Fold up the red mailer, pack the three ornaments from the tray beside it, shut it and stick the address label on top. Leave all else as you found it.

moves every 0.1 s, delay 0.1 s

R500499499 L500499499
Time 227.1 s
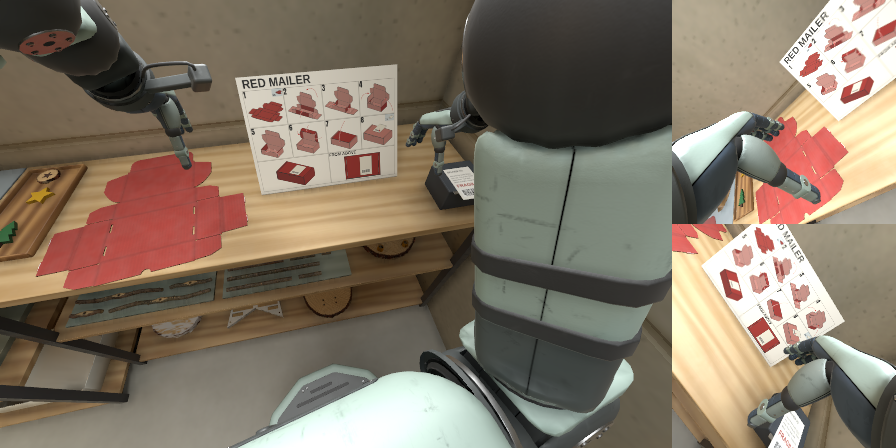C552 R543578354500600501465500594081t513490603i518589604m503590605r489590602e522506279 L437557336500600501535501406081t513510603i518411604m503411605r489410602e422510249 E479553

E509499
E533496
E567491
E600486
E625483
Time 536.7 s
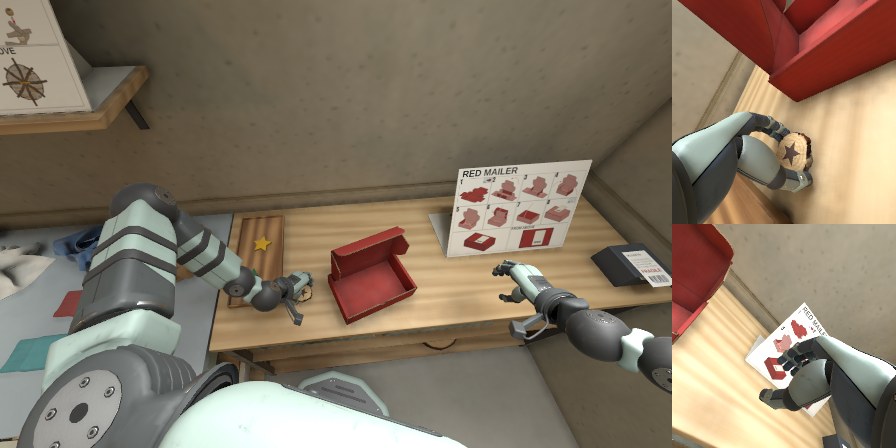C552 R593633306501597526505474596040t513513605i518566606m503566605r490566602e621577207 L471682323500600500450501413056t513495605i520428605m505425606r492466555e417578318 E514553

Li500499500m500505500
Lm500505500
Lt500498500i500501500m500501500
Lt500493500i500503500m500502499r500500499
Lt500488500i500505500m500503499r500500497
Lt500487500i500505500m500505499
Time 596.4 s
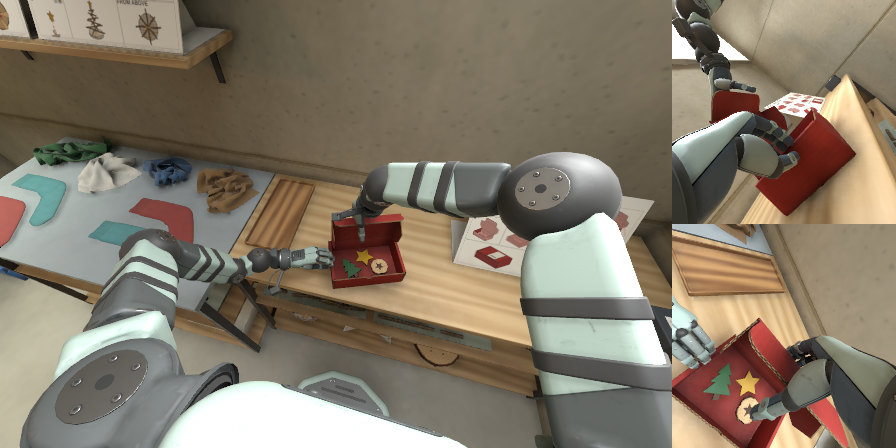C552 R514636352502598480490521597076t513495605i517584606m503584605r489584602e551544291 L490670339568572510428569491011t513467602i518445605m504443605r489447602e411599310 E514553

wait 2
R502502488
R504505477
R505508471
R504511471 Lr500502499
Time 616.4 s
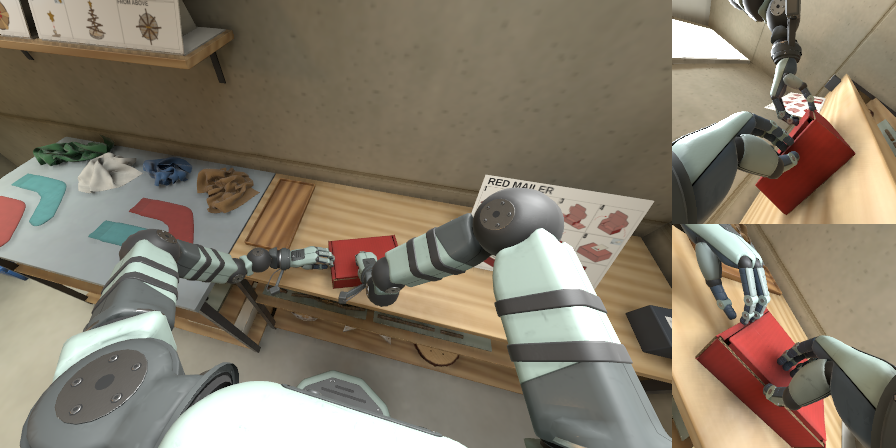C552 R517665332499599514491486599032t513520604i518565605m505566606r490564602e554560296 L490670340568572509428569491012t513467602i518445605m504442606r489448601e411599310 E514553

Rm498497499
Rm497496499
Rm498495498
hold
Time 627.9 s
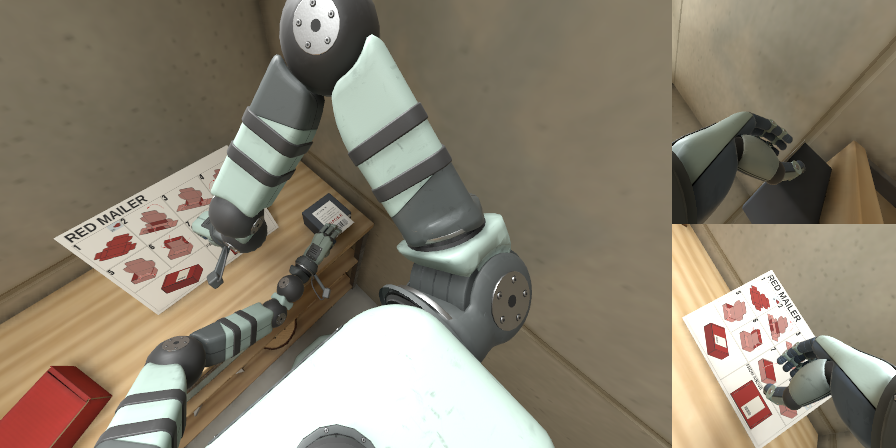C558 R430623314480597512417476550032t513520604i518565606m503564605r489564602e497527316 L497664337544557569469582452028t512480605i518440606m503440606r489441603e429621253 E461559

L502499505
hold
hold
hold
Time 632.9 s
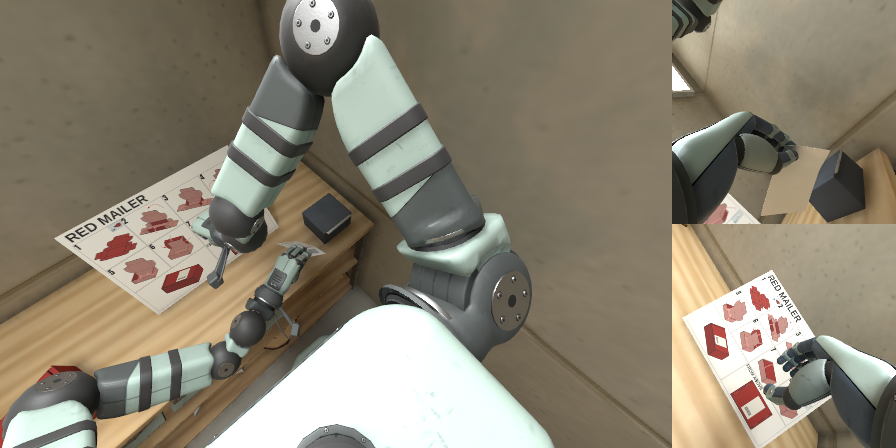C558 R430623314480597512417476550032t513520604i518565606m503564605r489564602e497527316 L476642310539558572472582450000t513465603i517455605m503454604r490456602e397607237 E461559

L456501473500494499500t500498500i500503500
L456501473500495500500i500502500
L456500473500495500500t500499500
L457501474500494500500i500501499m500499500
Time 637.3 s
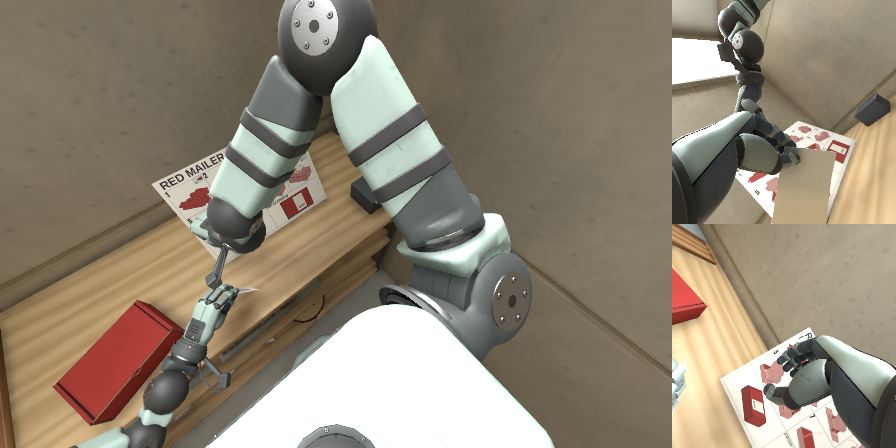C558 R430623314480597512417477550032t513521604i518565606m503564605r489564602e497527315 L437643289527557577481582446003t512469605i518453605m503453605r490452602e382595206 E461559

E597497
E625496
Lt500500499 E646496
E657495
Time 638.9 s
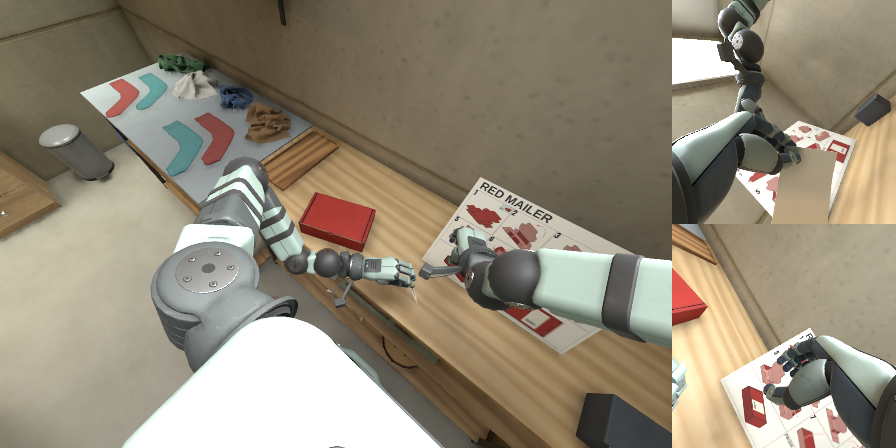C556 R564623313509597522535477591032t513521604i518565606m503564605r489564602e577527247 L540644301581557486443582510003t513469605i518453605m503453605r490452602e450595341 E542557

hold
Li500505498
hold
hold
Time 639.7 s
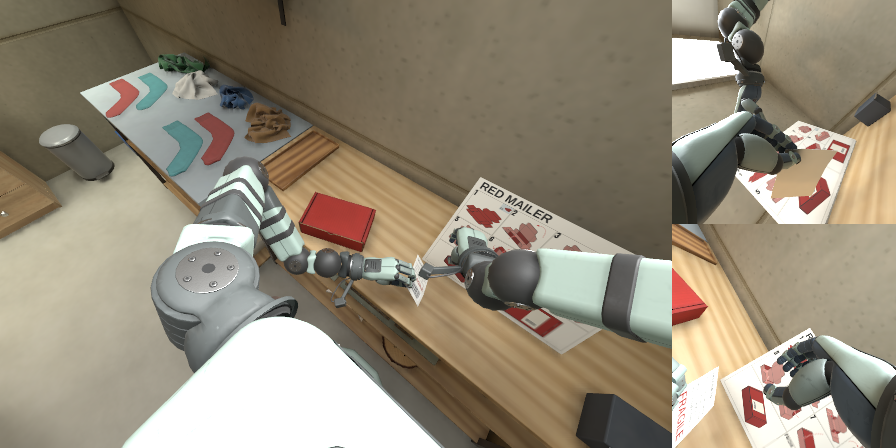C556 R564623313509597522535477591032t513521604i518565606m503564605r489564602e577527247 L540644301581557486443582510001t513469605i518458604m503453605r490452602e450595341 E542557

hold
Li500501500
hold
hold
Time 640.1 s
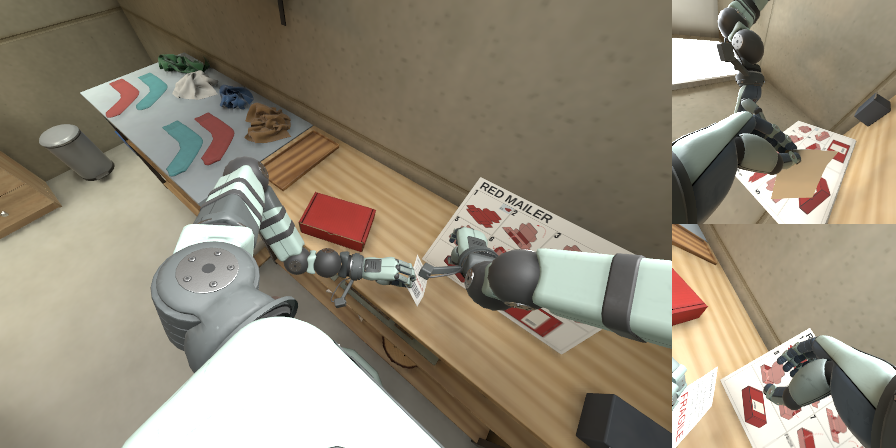C556 R564623313509597522535477591032t513521604i518565606m503564605r489564602e577527247 L540644301581557486443582510001t513469605i518458603m503453605r490452602e450595341 E542557

hold
Li499501500
L501499498
hold
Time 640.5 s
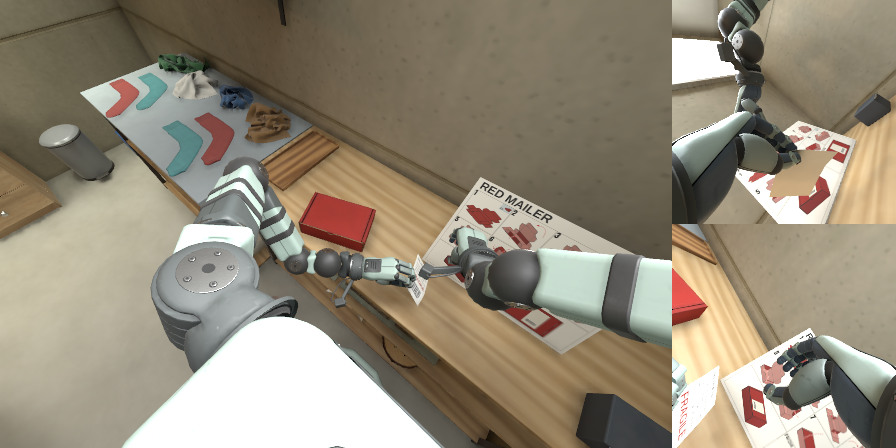C556 R564623313509597522535477591032t513521604i518565606m503564605r489564602e577527247 L540644301581557486443582510001t513469605i517458603m503453605r490452602e450595341 E542557

Li500501499
Lt500499499
Li501501498
B500501500
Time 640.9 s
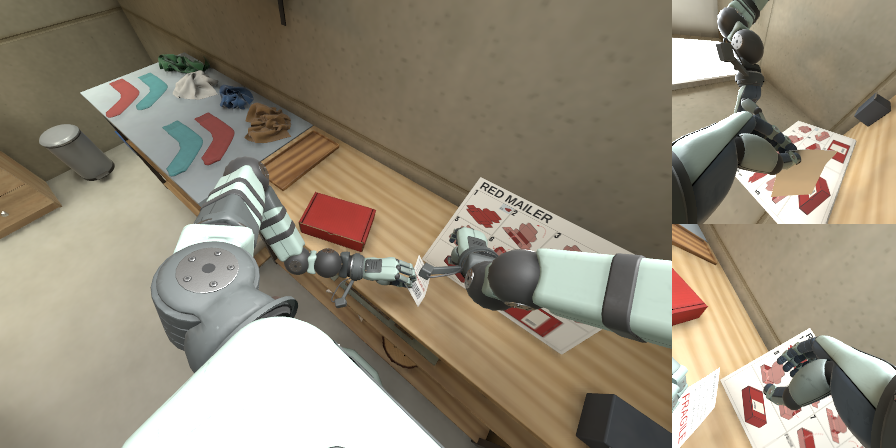C556 R564623313509597522535477591032t513521604i518565606m503564605r489564602e577527247 L541644301581557486443582510001t513469605i517459603m503453605r490452602e450595341 E542557

Li502500499 B500507500
Li501500501 B499518502
B499531504
Li498500501 B498542506
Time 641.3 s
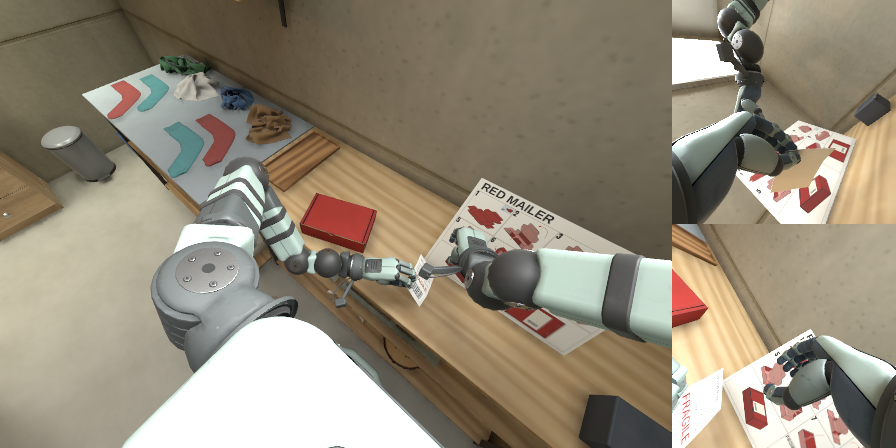C556 R563623313508597522536476590032t513521604i518565606m503564605r489564602e575528248 L540644301580558486443582510001t513469604i519458602m503453605r490452602e448595343 E542557

Li499500500 B498550507
Li499500500 B500498500
hold
hold
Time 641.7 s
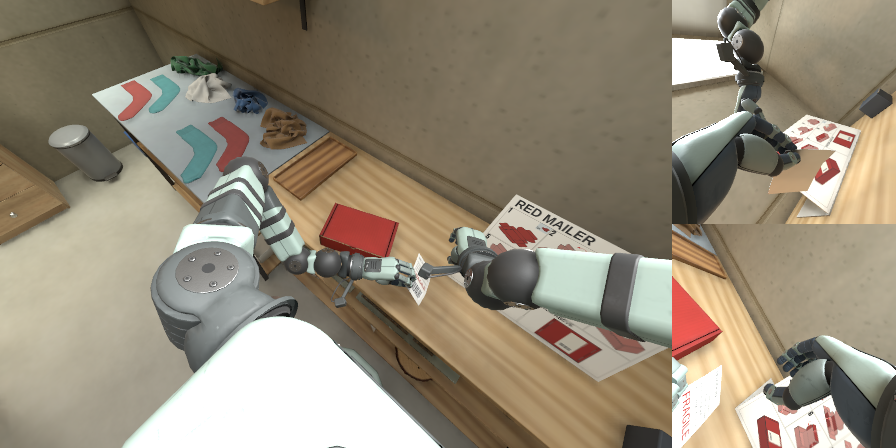C557 R566623311510597520535477591032t513521604i518565606m503564605r489564602e582528242 L543644299582556485445583508001t513469604i518458603m503453605r490452602e456595336 E542557

hold
hold
hold
hold
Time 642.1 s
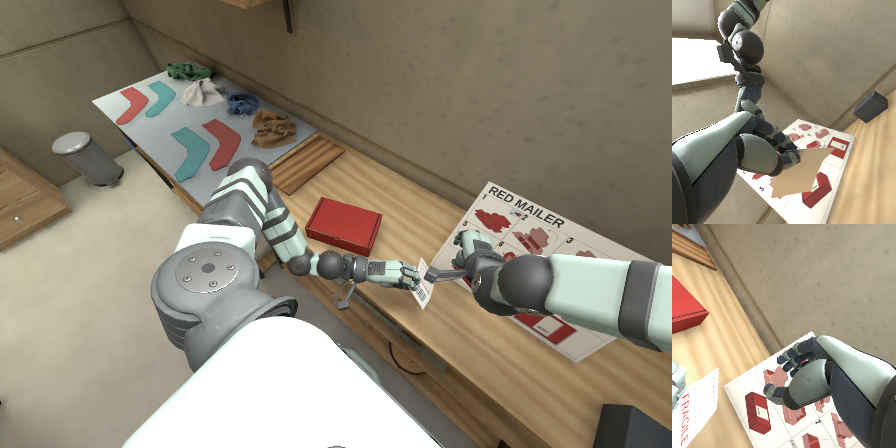C555 R562623314507597523536476590032t513521604i518565606m503564605r489564602e570527251 L538643302580559487442581511001t513469604i517458603m503453605r490452602e444596347 E541557

hold
hold
hold
R504499495 L504499496 B500500500
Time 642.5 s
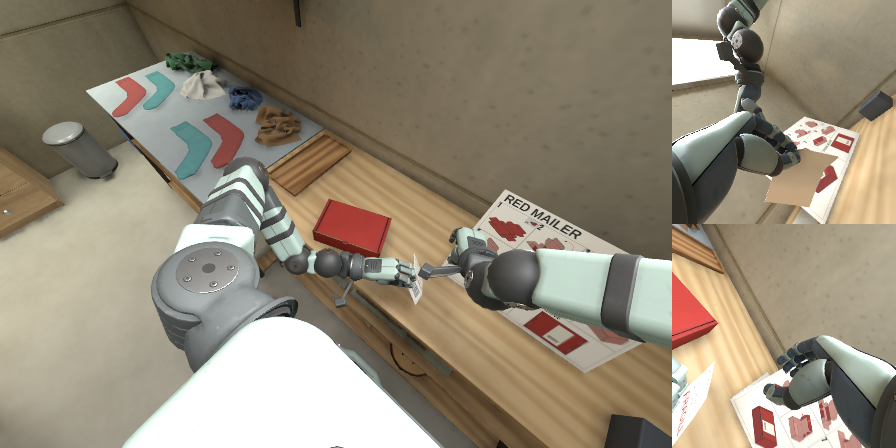C556 R565623312510597521535477591032t513521604i518565606m503564605r489564602e579527245 L542644300581557486444582509001t513469604i517458603m503453605r490452602e453595339 E542557

hold
hold
hold
hold
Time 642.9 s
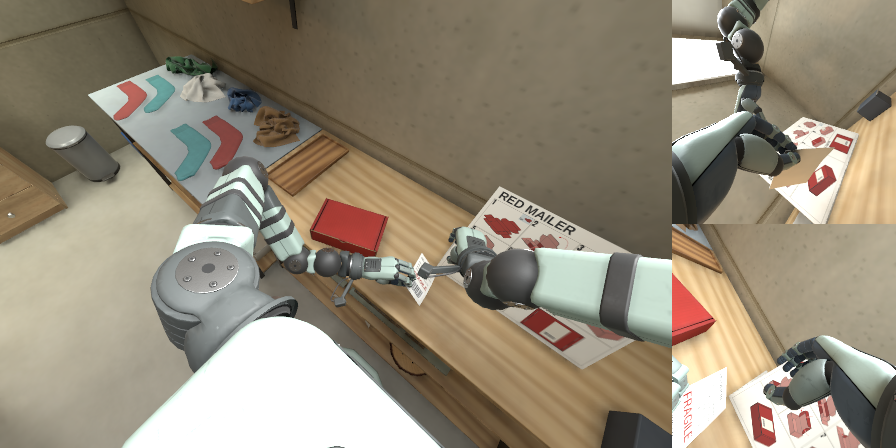C556 R563623313509597522535477591032t513521604i518565606m503564605r489564602e577527247 L540644301581557486444582510001t513469604i517458603m503453605r490452602e450595341 E542557

hold
R502500497
hold
hold
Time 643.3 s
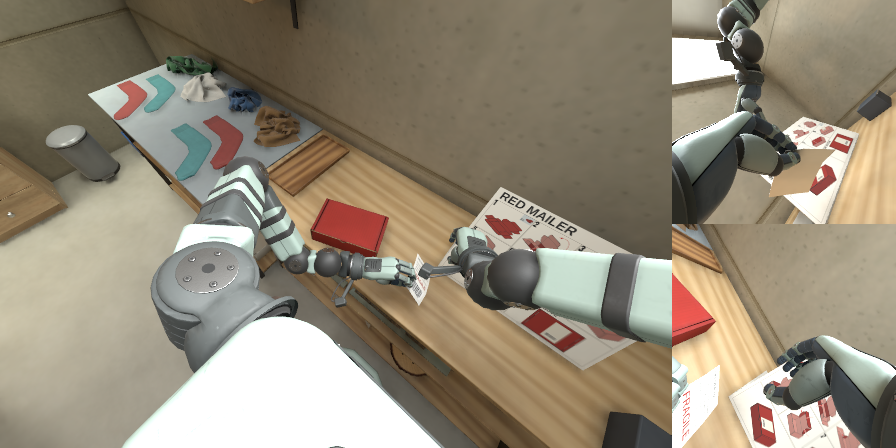C556 R563623313509597522536477590032t513521604i518565606m503564605r489564602e576527247 L540644301581557486443582510001t513469604i517458603m503453605r490452602e450595341 E542557

hold
hold
hold
Lt500501500i500502498
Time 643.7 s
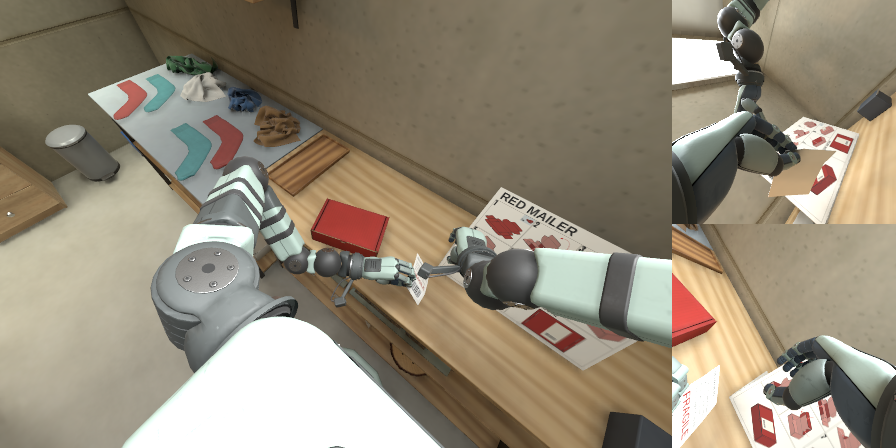C556 R563623313509597522535477591032t513521604i518565606m503564605r489564602e577527247 L540644301581557486444582509001t513469604i517458603m503453605r490452602e450595341 E542557

Lt501492499
Li500503498
Li500504499
Li499506498
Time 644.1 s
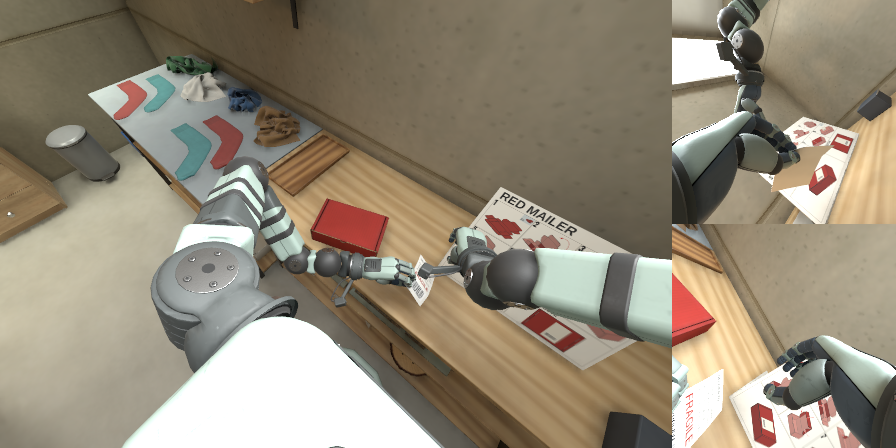C556 R563623313509597522535477591032t513521604i518565606m503564605r489564602e576527247 L540644301581557486443582510000t513467605i518458602m503453605r490452602e450595341 E542557

Lt501494498i499509497
Li499511495
Li499512494
Li499511493
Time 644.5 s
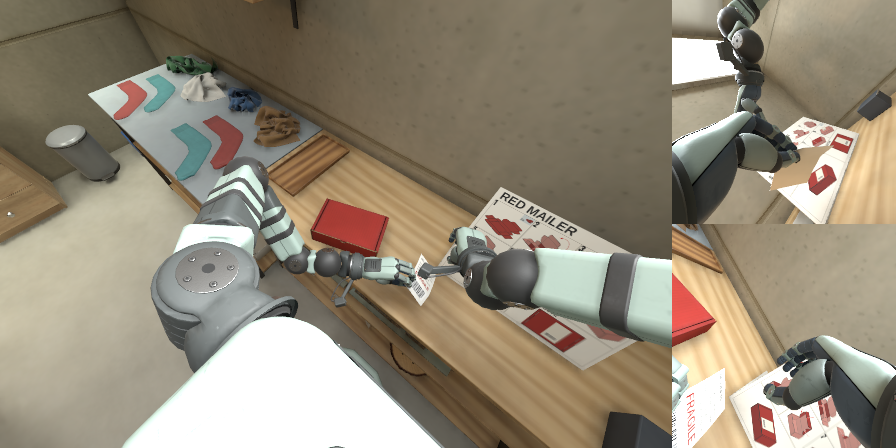C556 R563623313509597522535477591032t513521604i518565606m503564605r489564602e576527247 L540644301581557486443582510000t513468605i517460603m503453605r490452602e450595341 E542557

hold
hold
B500503501
B499513502
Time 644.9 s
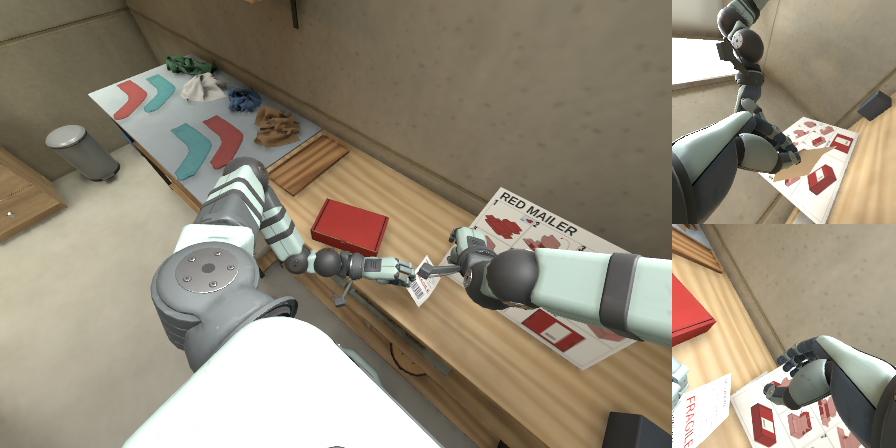C556 R563623313509597522535477591032t513521604i518565606m503564605r489564602e576527247 L540644301581557486443582510000t512469605i517462601m503453605r490452602e450595341 E542557

B498527504
B497540505
B496548507
B496553508
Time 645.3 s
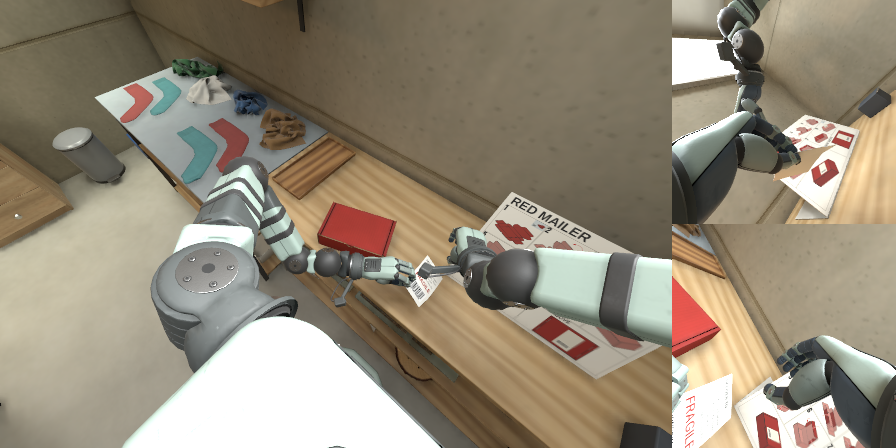C556 R562623313508597522535476590032t513521604i518565606m503564605r489564602e574528249 L539644302581558486443582510000t512469605i517462601m503453605r490452602e448595343 E542557

B496551508
B497544506
B498533505
L504499495 B499520503
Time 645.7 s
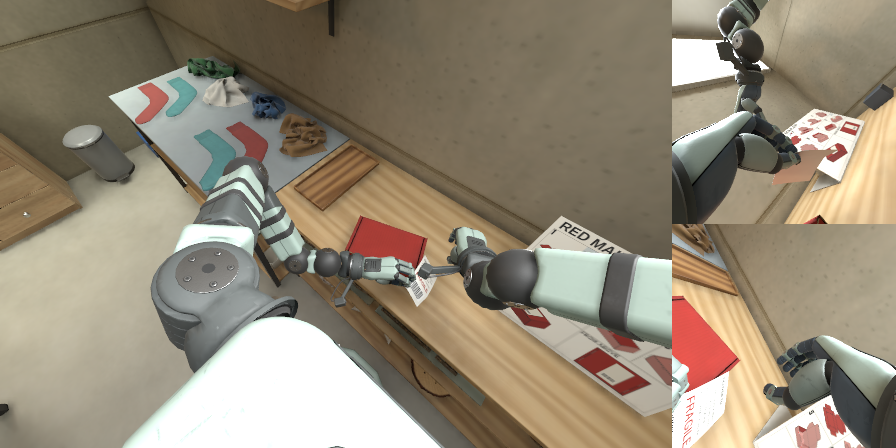C556 R564623312509597521535477591032t513521604i518565606m503564605r489564602e578527245 L541644301581557486444582509000t512469605i517462601m503453605r490452602e452595340 E542557

hold
hold
hold
hold
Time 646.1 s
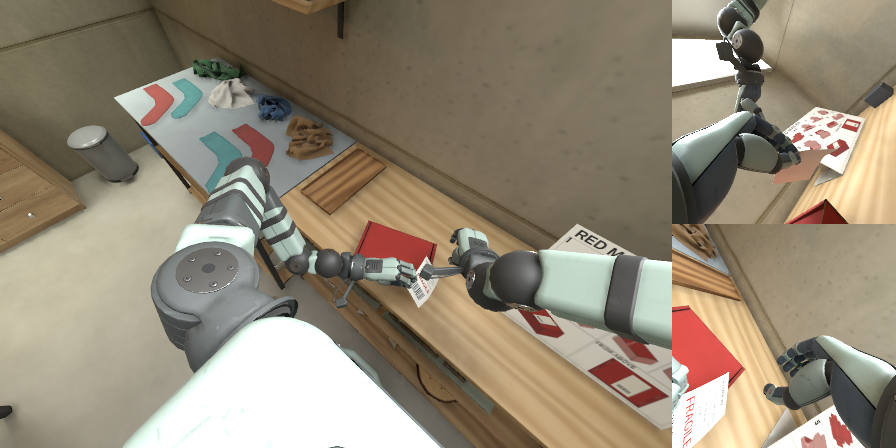C556 R564623312509597522536477590032t513521604i518565606m503564605r489564602e578527246 L541644300581557486443582510000t512469605i517462601m503453605r490452602e451596341 E542557

hold
hold
hold
hold
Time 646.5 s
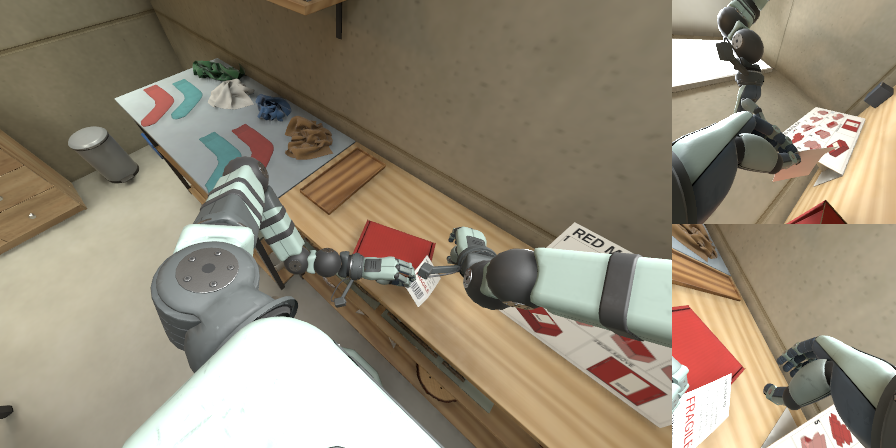C556 R563623313509597522535477591032t513521604i518565606m503564605r489564602e577527247 L540644301581557486444582509000t512469605i517462601m503453605r490452602e450595341 E542557

hold
E495501
R499499499 E474506
E444512
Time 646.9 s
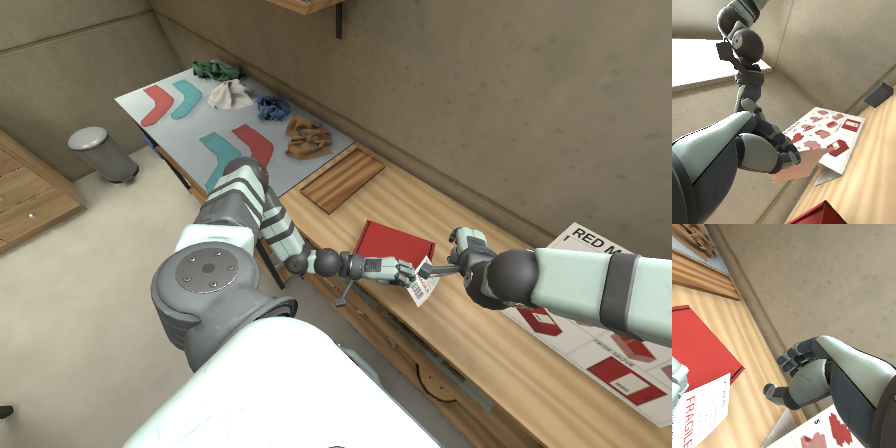C556 R563623313509597522535477591032t513521604i518565606m503564605r489564602e576527247 L540644301581557486443582509000t512469605i517462601m503453605r490452602e450595341 E541557

E419517
E413518
E431515
hold
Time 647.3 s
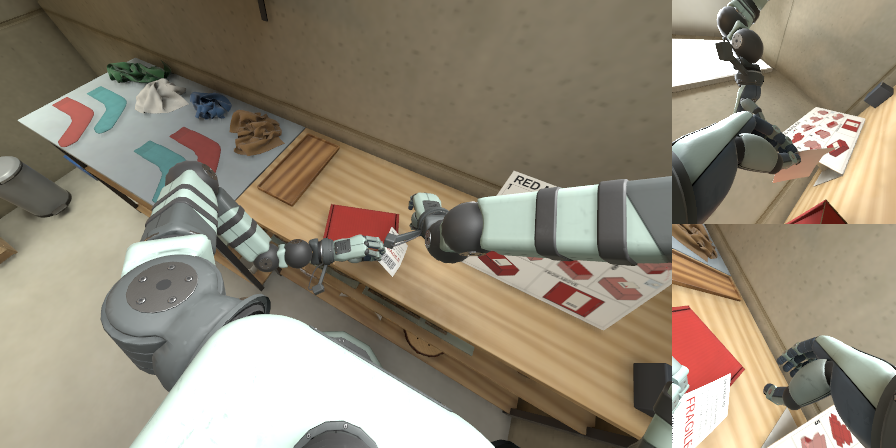C559 R539622329503597523509477597032t513521604i518565606m503564605r489564602e570527269 L520643311581557509443582494000t512469605i517462601m503453605r490452602e422594325 E526560

hold
hold
hold
hold
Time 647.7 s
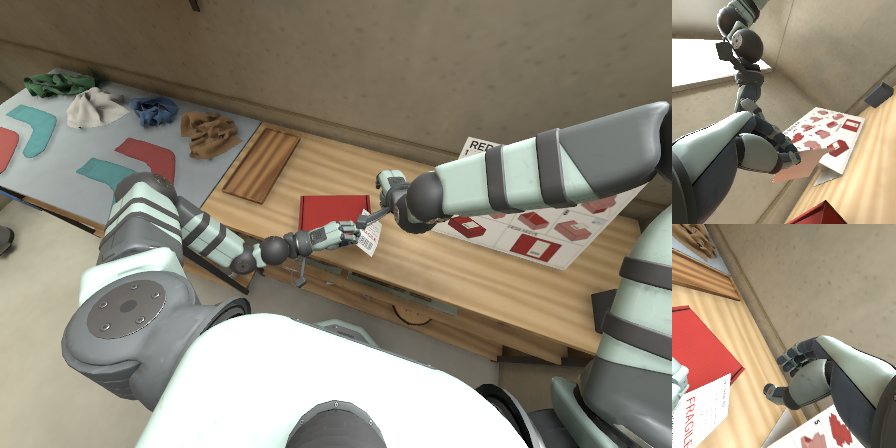C561 R525622335499597523496477597032t513521604i518565606m503564605r489564602e564526280 L509642315579557520444582486000t512469605i517462601m503453605r490452602e410594315 E518562

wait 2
Rt503502500i500503500m500501500
Rt523513498i501518498m500510502r500504501
Rt540529488i502535491m500529501r499515501
Rt540544474i504546480m500548492r497541493
Rt519551464i504537479m500547485r497545486
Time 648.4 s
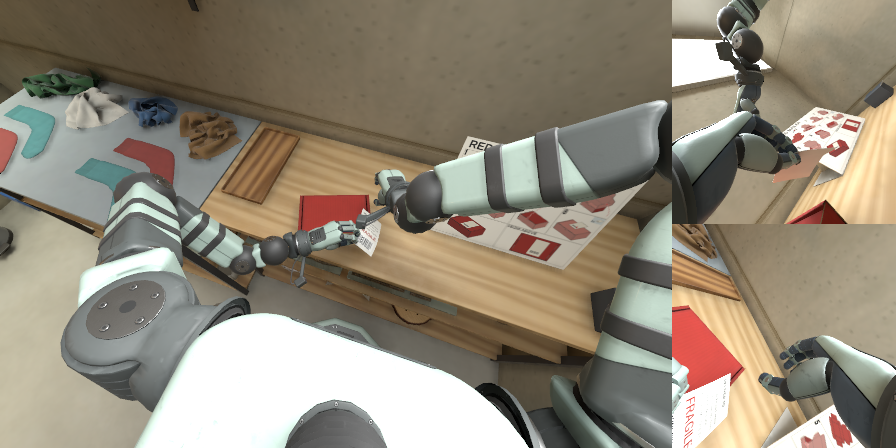C561 R525622335499597523496477597035t534531602i519582604m503575608r489569603e564526280 L509642315579557520444582486000t512469605i517462601m503453605r490452602e410594314 E518562

Rt498543467m501537479r497536483
Rt488526481i501509491
Rt491511492r499508493
Rt493503500m500502497r499506494
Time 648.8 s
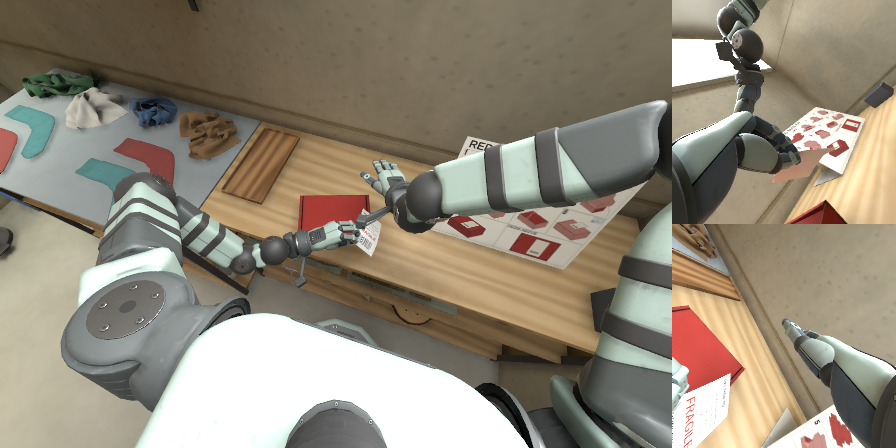C561 R525622335499597523496477597026t553584563i522619583m504627589r486615588e564526280 L509642315579557520444582486000t512469605i517462601m503453605r490452602e410594314 E518562

R502505499500497500500t497501500 L497500506500497500500
R504513501500491500500t498501500 L492501518500492500500
R506520503500486500500 L489501529500487500500
R509522503499484501500 L486502537500484500500
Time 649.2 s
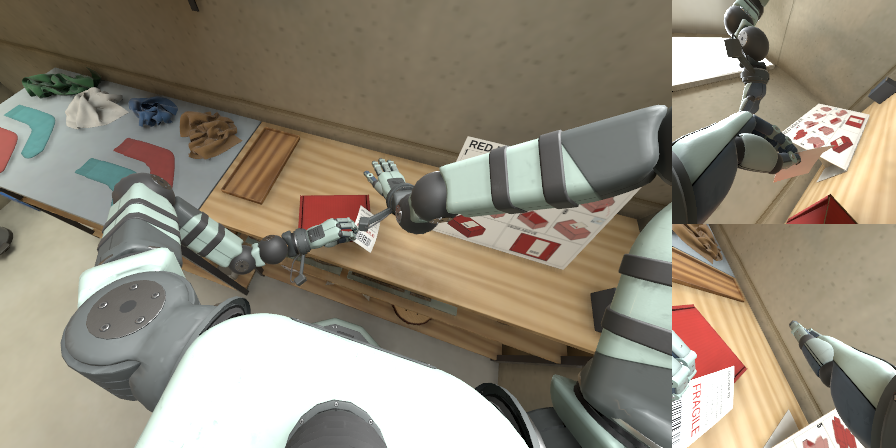C561 R526624335498597523490477597025t547587563i522620581m504628586r485621583e568528281 L508643318578557524445582483000t512469605i517462601m503453605r490452602e410594314 E518562

R509522503499484501500 L485503539500483501500
R508522503500484501500 L484504538500483501500
R507522503501485500500 L487508528501486500500
R507522503500485500500 L491514515501491500500
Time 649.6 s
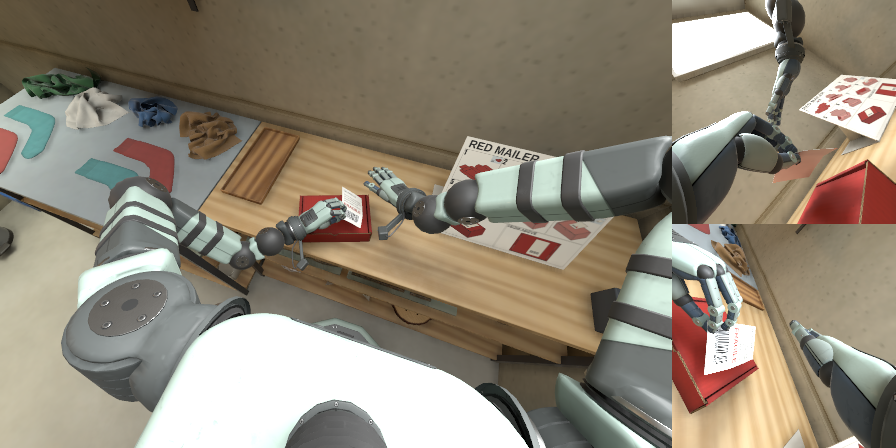C561 R529634337493598521468478592025t547587562i522620581m504628586r485621582e580538281 L501644335570558542450582470000t512469605i517462601m503453605r490452602e408595312 E518562

R507522503500484500500 L494518504500496500500
R508523503500484501500 L496519498
R508523503500484501500 L497518494e503515494
R508523504500484500500 L497516494e499514491
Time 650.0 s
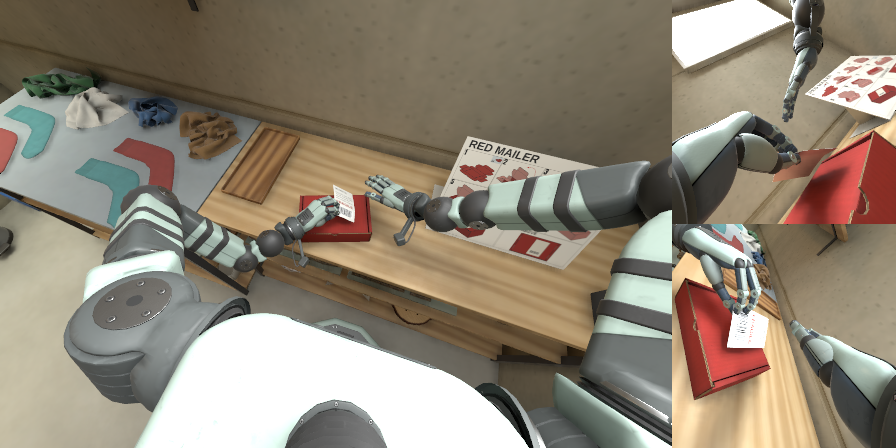C561 R532644338489598519448478583025t547587562i522620581m504629586r485621582e586547282 L497651339567557547453582467000t512469605i517462601m503453605r490452602e410600311 E518562

R508523504500484500500 L495514494e498512491
R507522504500485500500 L495513493e499511492
R507522503500485500500 L496512492e497511490
R507522503500485500500 L496512493e498511491
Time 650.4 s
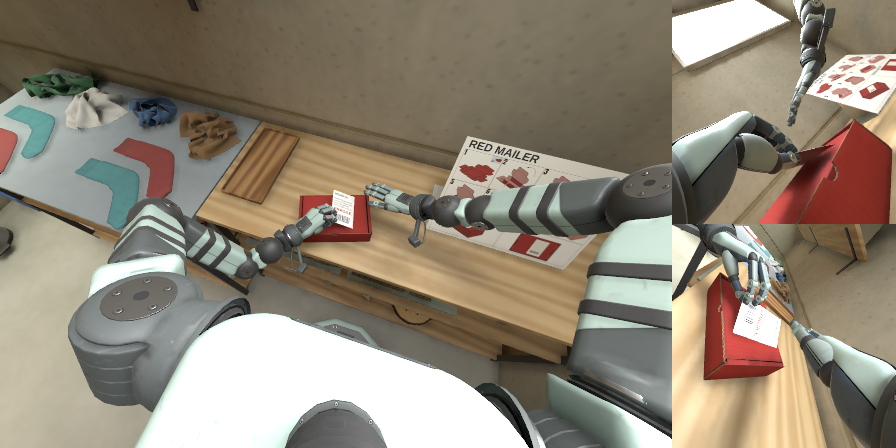C561 R535654340485598515431479569025t547587562i522620581m504629586r485621582e587557284 L495658337567558547453582467000t512469605i517463601m503453605r490452602e409606308 E518562

R506517502500489500500 L496509494e500508494
R504508500500495500500 L499504497
hold
R500499499
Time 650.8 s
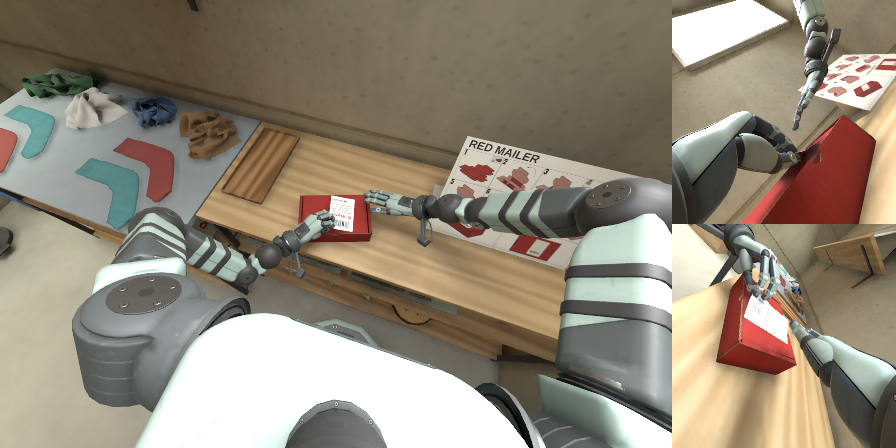C561 R537661341483598513420479557025t547587562i522620581m504629586r485621582e586564285 L494662335567558547453582467000t512469605i517463601m503453605r490452602e409609305 E518562

hold
L501499498500497500500
L503499498500491500500e501511492
L503499498500490500500
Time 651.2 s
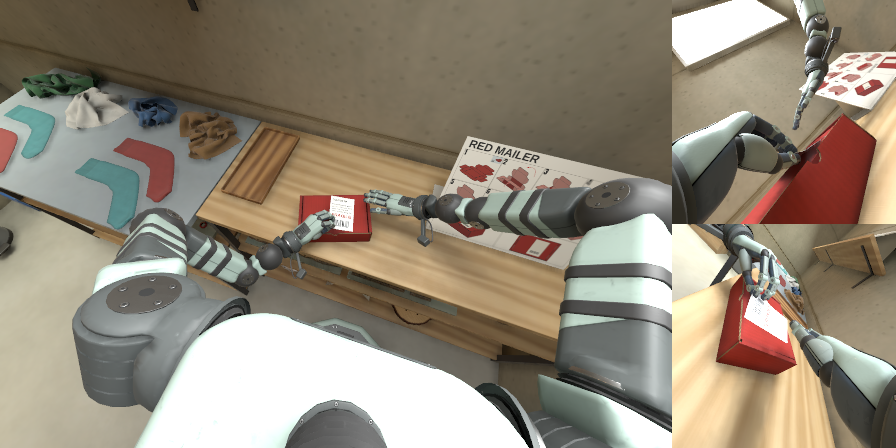C561 R537661342483598513421479557025t547587562i522620581m504629586r485621582e586564286 L494662335565558550454582465000t512469605i517463601m503453605r490452602e409609305 E518562

L501499498500494500500
hold
hold
R489505498
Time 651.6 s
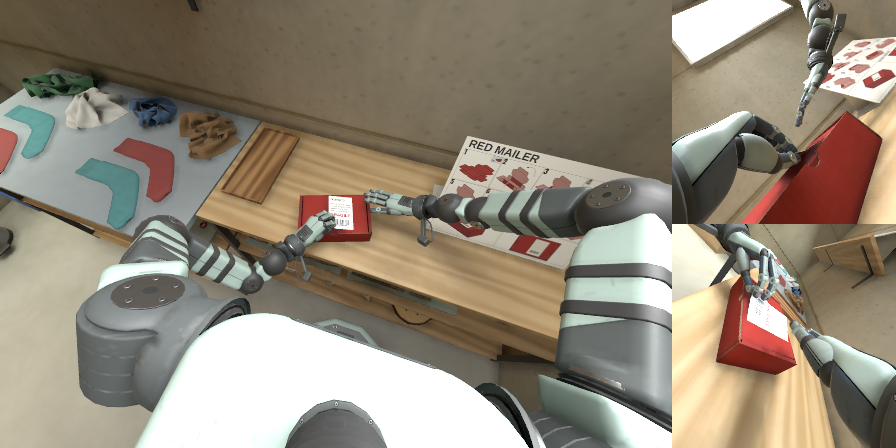C561 R537661342483598513421479557025t547587562i522620581m504629586r485621582e586564286 L495661335561558554457582462000t512469605i517463601m503453605r490452602e409612302 E518562

R477510496
R469513496
R469513497
R474515497
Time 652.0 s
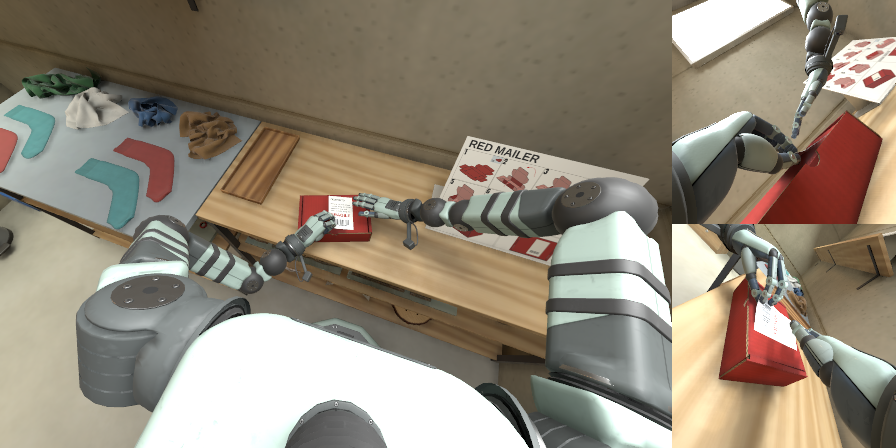C561 R527665341483598513421479557025t547587562i522620581m504629586r485621582e582567288 L495661335561558554457582462000t512469605i517463601m503453605r490452602e409612302 E518562

R481515498500500500500
R487515498
R491515498
R493515498
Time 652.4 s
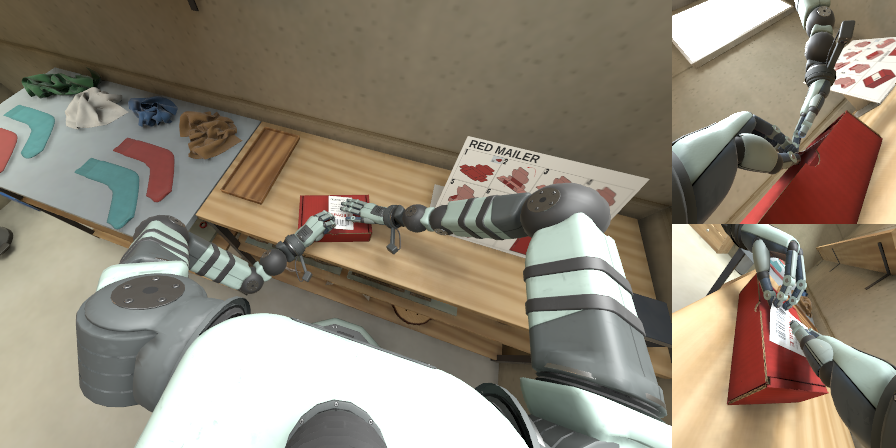C561 R520672341483598512421479557025t547587562i522620581m504629586r485621582e576573291 L495661335561558554457582462000t512469605i517463601m503453605r490452602e410612302 E518562

R494515499i500499501
R497512498i500499501
R499509497i501499502m500497504r501498502
Rm500496506r501497504
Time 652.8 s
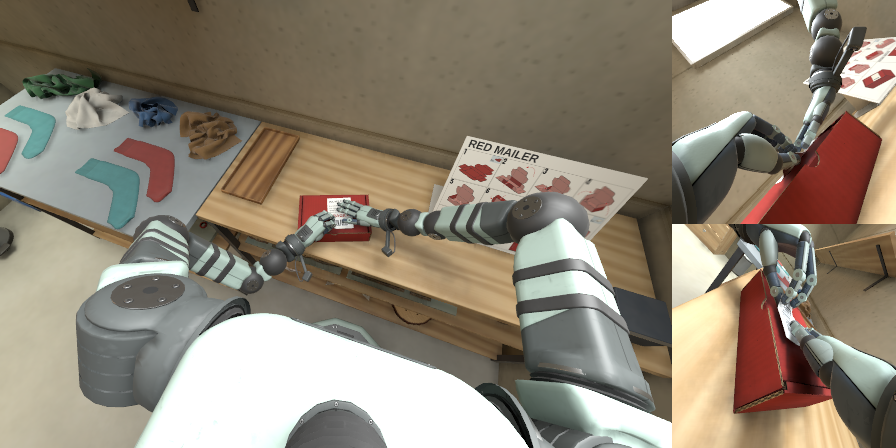C561 R517675342481597515421476557028t547587562i522623578m504632581r484624579e574579292 L495661336561558554457582462000t512470605i517463601m503453605r490452602e409612303 E518562

Rm500495507
Ri501496505m500496506r501497504 Lt502493498i500498501
Rm500493508r501496505 Lt501498499i500499500
Ri501496505m500493509r501495506 L500498500t500501500
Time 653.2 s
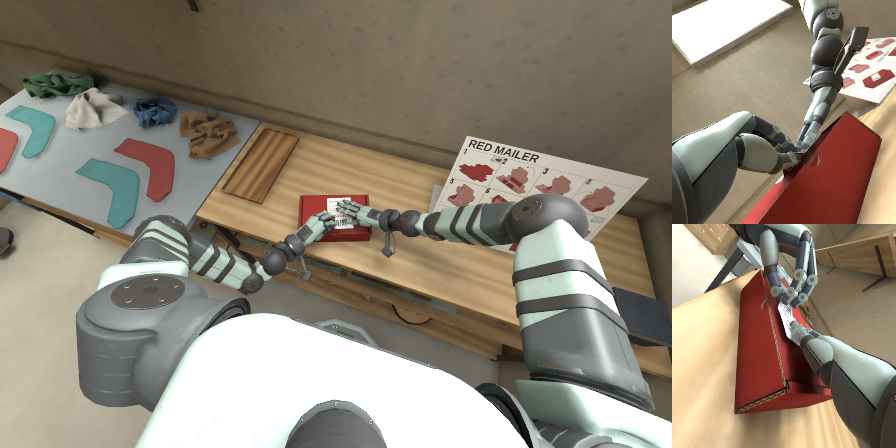C561 R517676342480597515422475557028t547587562i522623578m503633581r485625578e574580291 L495661336561558554457582462000t512469605i517461602m503453605r490452602e409612303 E518562

Ri501495506m500492509r501495506 L500497499m500499500r500499500
R501506497i501495506r501494507 L499498498t500502500i500500499m500498500r500498500
Ri501494506m500492509 L498498498
Ri501494506m500492509r502494507 L497498496t501503500i500497500m500496500r500496500
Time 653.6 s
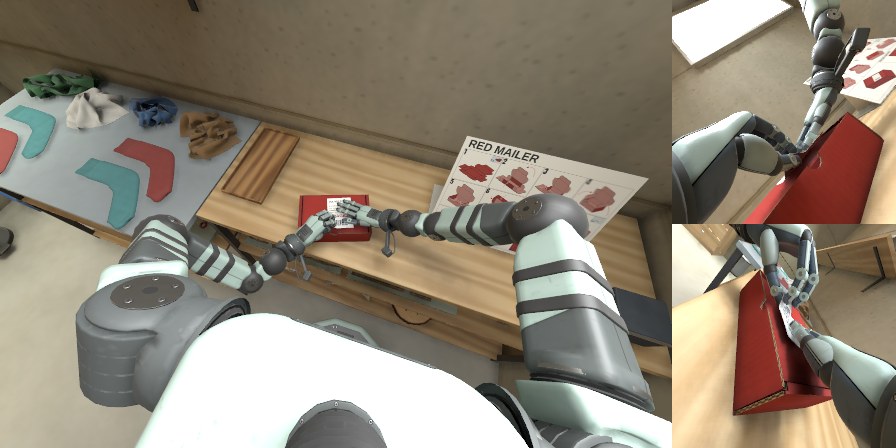C561 R517675342480597516422474557027t547587562i522622579m504631582r485623580e574580291 L494661336561558554457582462003t511472605i517461601m503452605r490451602e409612303 E518562

Ri501494507m500492509 L494498493t501506499i500493502m500495500r500496500e493500494
Rm500491509r501494506 L491499491t502504499i500491503m500497500r500497500e490500491
L489500489i500491504e490500491
Ri498495506m497491509r498494506 L489500488t503500499i500494503e490499491
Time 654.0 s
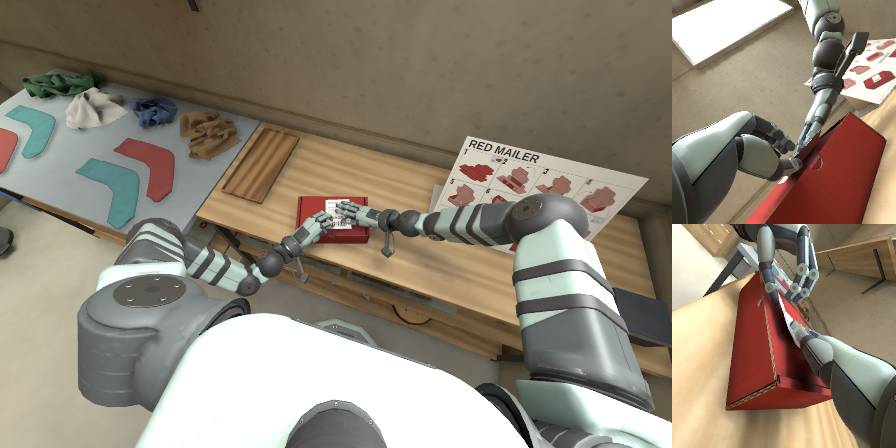C561 R516675341479597516421474556026t547587562i525621581m506630584r488622581e574579291 L492660334561557555457582462013t511476605i517453603m503447605r490447602e407612301 E518562

Ri497496505 L487499487i500496502e487498488
Rr497494506 L485498484t503499499e485497486
Ri496495505m495491509r497494506 L483498482t503498499e485496487
Ri496495505r496494506 L484498483500500500500i500499500e486496488
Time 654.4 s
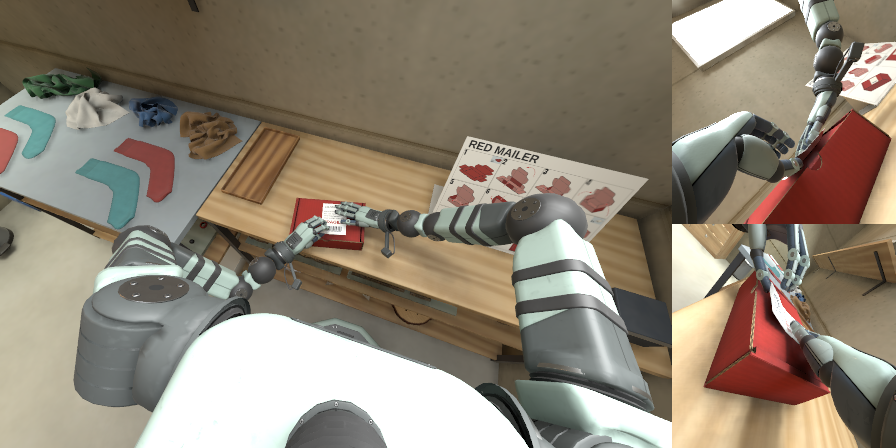C561 R516675341479596516420474555025t547587562i525621581m508630584r489622581e574580291 L487661329561557555457582462016t512476604i517448605m503447605r490447602e402612297 E518562

Ri495495505m494491510r496494507 L489498488e490497491
Ri495495504m494491510r495494507 Lt503498500
Ri496494505m493490510r498501500 Lt502498500
Rm493489512r500499500 Lt499499501
